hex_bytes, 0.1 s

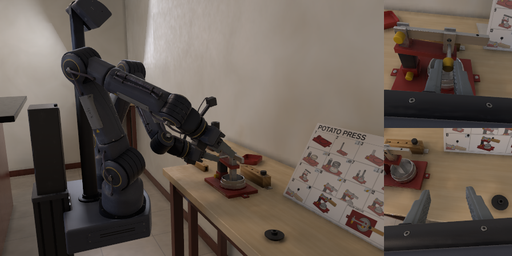R 93 270 983, 62 64 44, 58 1 -82, 54. L 80 362 1216, 85 38 36, 39 0 -92, 15. Base. Camera 500, 0 20 98, 100 2 0

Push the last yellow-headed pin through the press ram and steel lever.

80080080080080080082F8117FF82A7FD827803FF3800800800
